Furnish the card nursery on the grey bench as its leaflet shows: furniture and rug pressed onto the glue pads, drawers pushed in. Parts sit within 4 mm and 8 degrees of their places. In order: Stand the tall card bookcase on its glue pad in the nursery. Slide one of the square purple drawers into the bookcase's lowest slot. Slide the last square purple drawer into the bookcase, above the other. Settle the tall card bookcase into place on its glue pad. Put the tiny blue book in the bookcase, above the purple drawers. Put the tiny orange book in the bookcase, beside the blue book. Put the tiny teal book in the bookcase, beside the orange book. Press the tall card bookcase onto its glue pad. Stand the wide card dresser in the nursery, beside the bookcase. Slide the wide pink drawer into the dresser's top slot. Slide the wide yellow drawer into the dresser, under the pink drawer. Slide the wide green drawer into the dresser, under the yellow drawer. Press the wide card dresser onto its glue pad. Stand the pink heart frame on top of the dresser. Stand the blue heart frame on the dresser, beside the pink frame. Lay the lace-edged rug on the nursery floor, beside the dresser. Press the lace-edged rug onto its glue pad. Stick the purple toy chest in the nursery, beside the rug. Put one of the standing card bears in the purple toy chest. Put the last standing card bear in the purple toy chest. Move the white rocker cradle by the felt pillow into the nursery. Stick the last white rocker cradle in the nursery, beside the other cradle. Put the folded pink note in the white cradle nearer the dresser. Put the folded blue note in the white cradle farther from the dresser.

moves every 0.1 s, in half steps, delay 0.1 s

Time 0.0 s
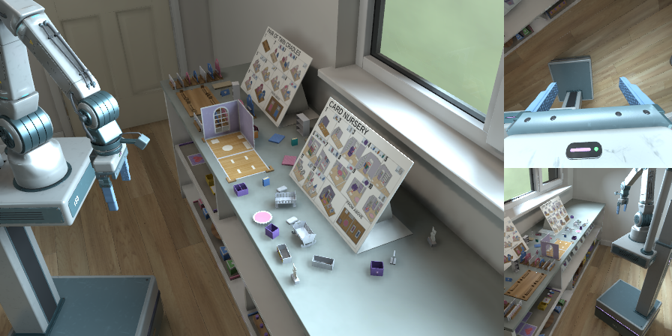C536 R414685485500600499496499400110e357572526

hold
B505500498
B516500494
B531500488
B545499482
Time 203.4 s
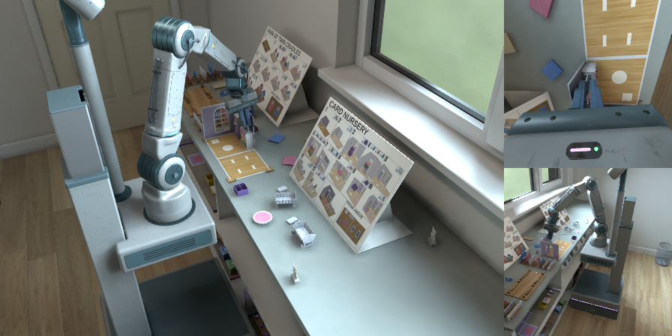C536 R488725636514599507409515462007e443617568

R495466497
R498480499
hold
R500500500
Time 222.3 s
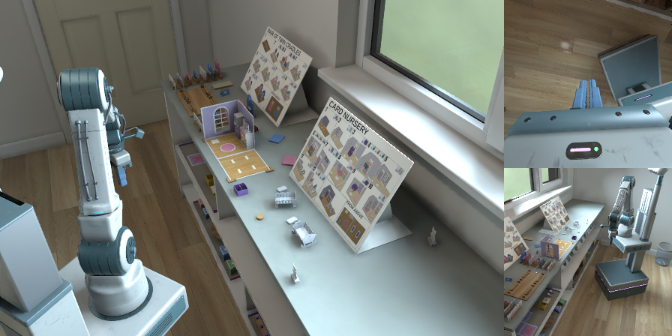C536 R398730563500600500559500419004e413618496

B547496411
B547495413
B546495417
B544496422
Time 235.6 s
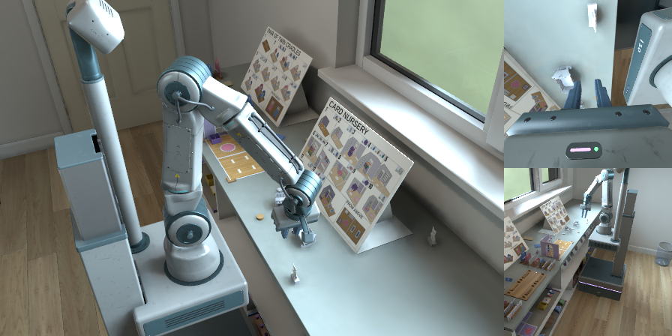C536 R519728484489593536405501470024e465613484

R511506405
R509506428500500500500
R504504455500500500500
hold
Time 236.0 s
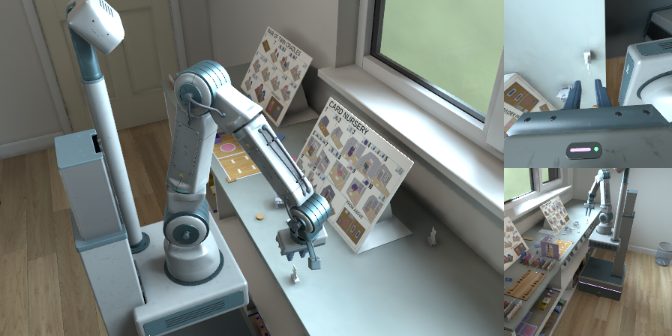C536 R521729468489592537404500471024e473615482

hold
R502500501
hold
hold
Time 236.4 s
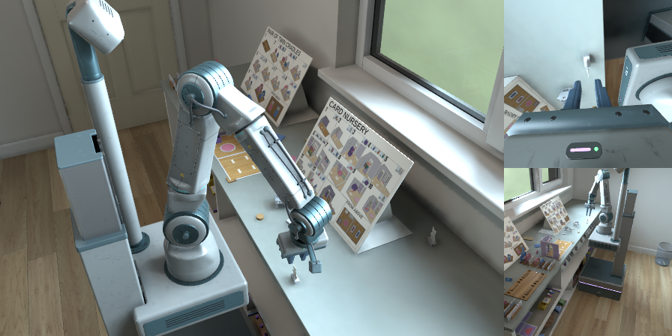C536 R521730468489593536404500471024e474615482

R506500492500484500500
R514500485500470500500
R518500482500464500500
R515500483500462500500
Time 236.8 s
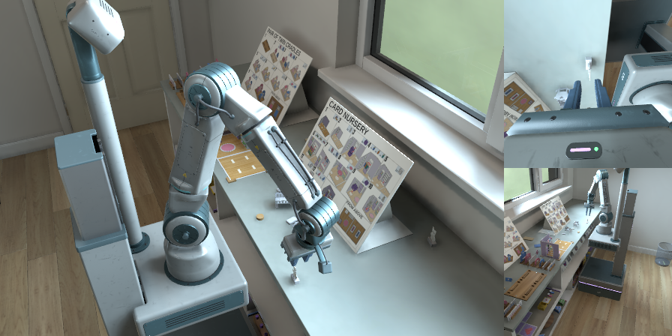C536 R523730465483593534411500454024e479617482

R516500481500462500500
R518500482500462500500
R516500481500462500500
R516500481500462500500
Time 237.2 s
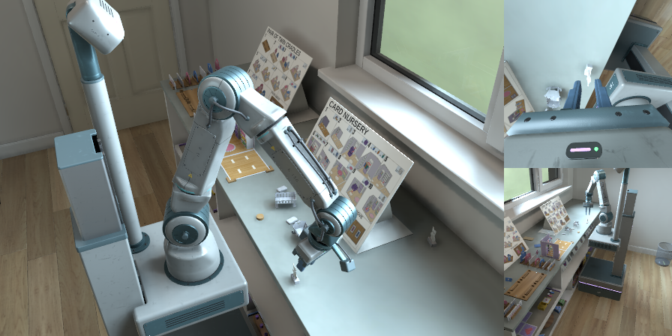C536 R527729461474593527428500431024e485619482

R517500479500462500500
R517500479500462500500
R519500480500462500500
R518500482500462500500
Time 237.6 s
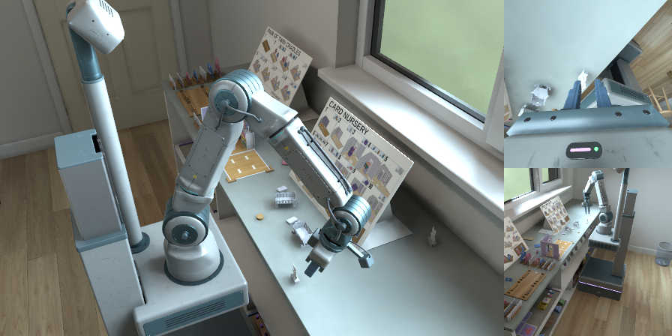C536 R531729457467592519451500413024e491621482

R518500482500464500500
R515500483500470500500
R510502489500482500500
hold
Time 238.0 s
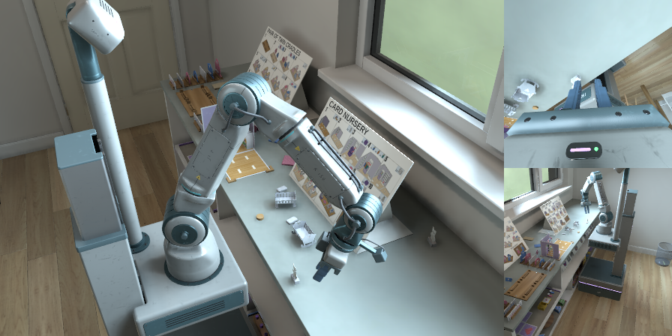C536 R534730454463592511471500404024e494623482

hold
hold
R483500498499486497500
R466500497499470497500
R458498495500464500500
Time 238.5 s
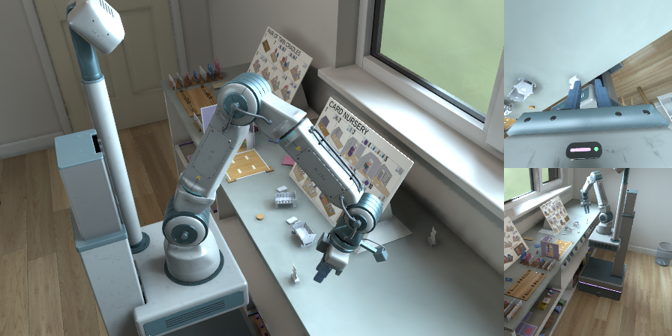C536 R532730453464593508478500402024e491621482

R461500494500462500500
R460500496500462500500
R460498496500462500500
R461500494500462500500
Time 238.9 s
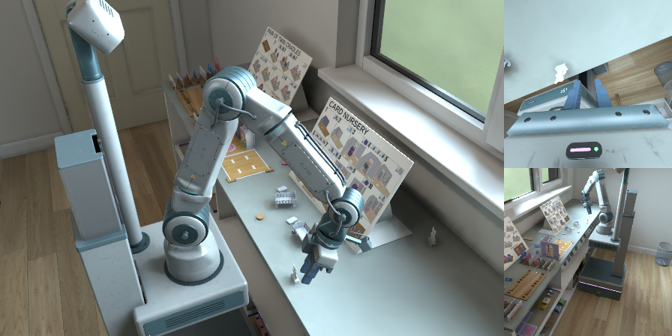C536 R523730452463593498506500400024e483618483

R461500494500462500500
R462500495500464500500
R466500497500470500500
R480500499500482500500
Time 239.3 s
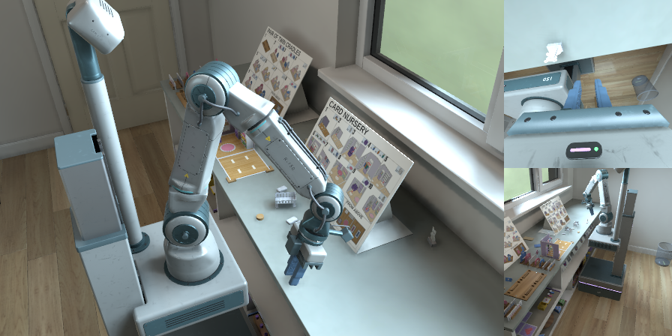C536 R514730451465593488533500406024e474615483

R494498499
hold
hold
R502512514500498500500
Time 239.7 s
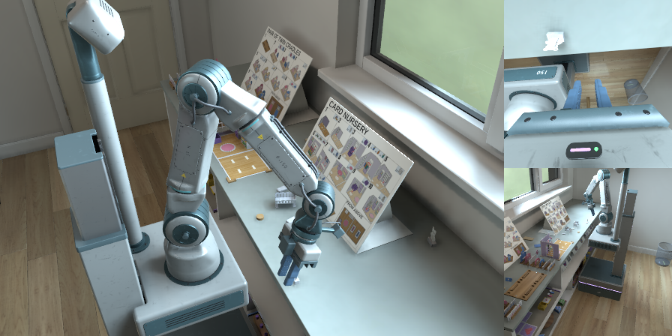C536 R513729451466593486538500408024e473615483

R503526526499494502500
R501536521
R500542509500498500500
R499536502
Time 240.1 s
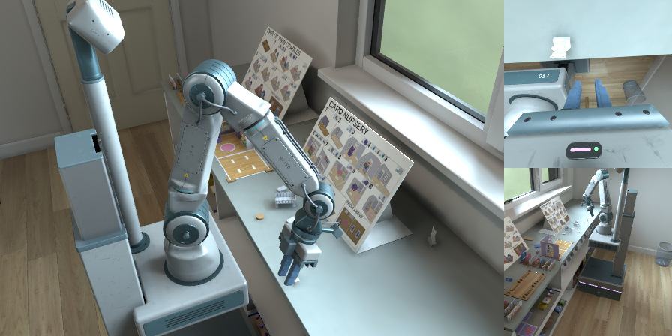C536 R513736454465593484541500409024e479616484

R500526500
R500514500
hold
hold
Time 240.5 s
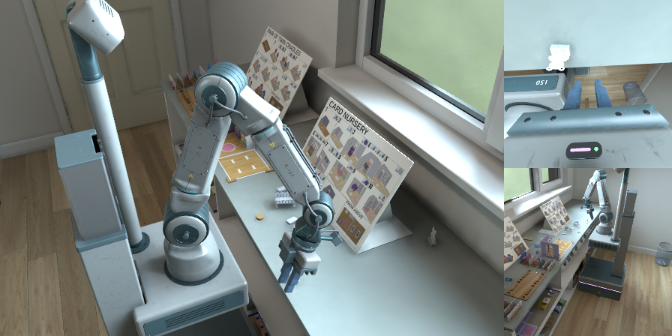C536 R513740455466593485541500409024e482618484

R498500499500500500496
hold
R500500500500500500496
R500498500500500500496
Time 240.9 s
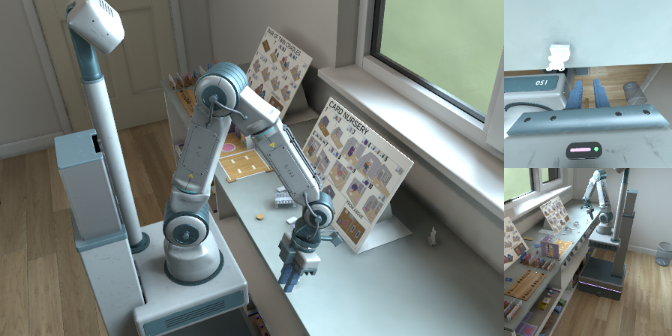C536 R513741454466593485541500409018e482617484

R500498500500500500496
R500500500500500500496
R500500500500500500496
R500500500500500500497
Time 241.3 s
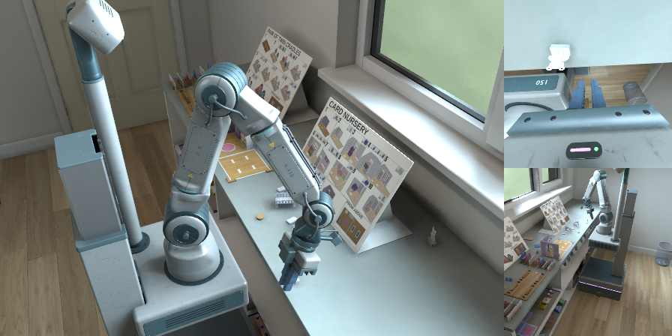C536 R513740454466593485541500409010e482617484

hold
R500500500500500500497
hold
hold
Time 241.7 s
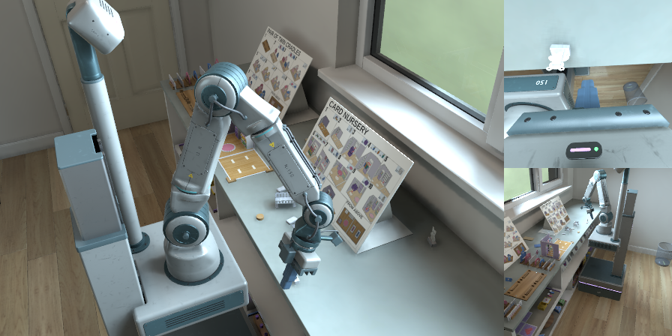C536 R513740454466593485541500409000e482617484

hold
hold
R500500500500500500523
hold
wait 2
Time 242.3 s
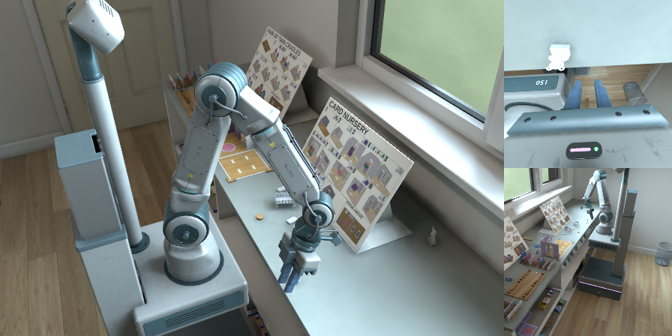C536 R513740454466593485541500409023e482617484

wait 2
R499476502500514500500
R500450504500532500500
R500424504500550500500
R501406507500562500500
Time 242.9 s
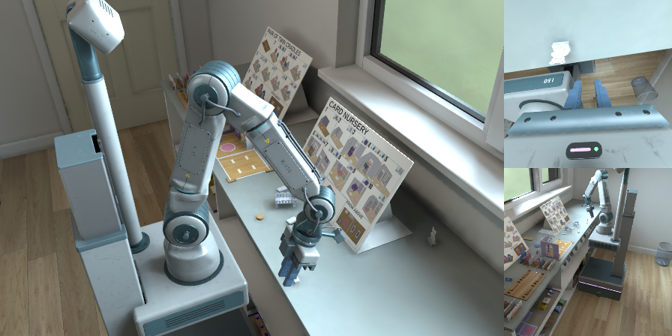C536 R513731455463593492520500402023e475615484

R505398513500568500500
R508400520501568503500
R515414528501562503500
R519434534499556502500
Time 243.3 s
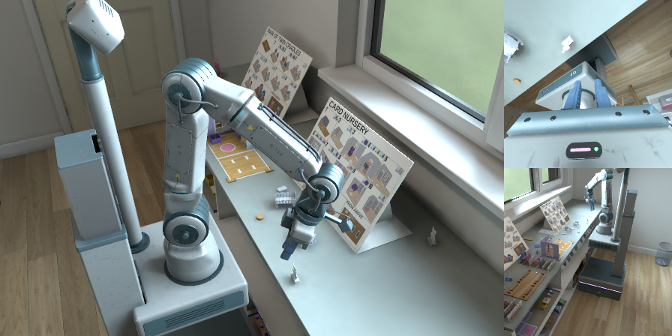C536 R515710459464593510472500404023e464613482

R522462537500554500500
R522492537502558501500
R517532529502564501500
R513566520502568501500
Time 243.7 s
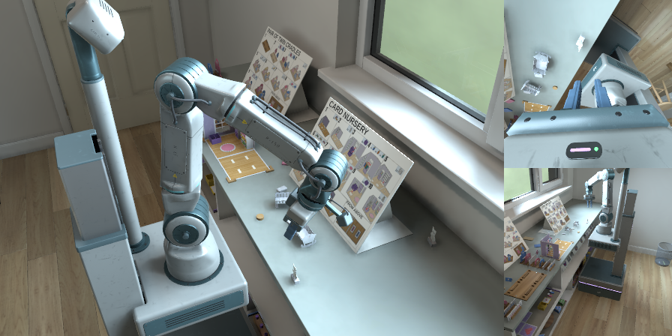C536 R519708467472593525433500425023e463613482

R510586512500568500500
R506592505500562500500
R504578502500550500500
R502554501498536499500
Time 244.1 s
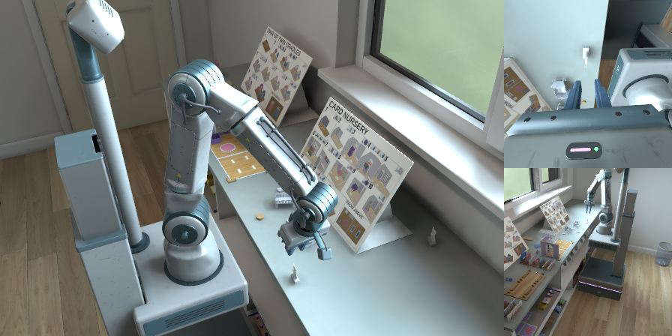C536 R520726468485592536407500462023e471615481

R502526501498518499500
R500508500
hold
hold
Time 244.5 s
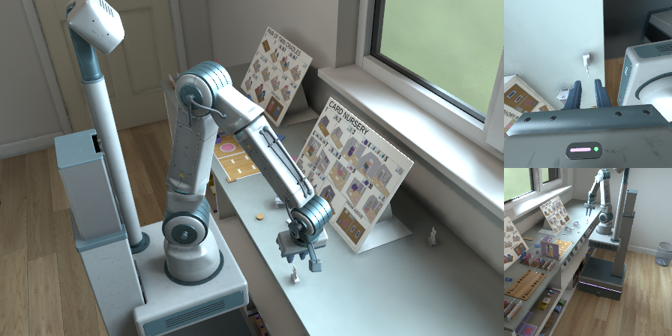C536 R521730468488593536405500470023e473615481

R500516500501498498500
R500532500501496498500
R500540500500494500500
R500538500500494500500
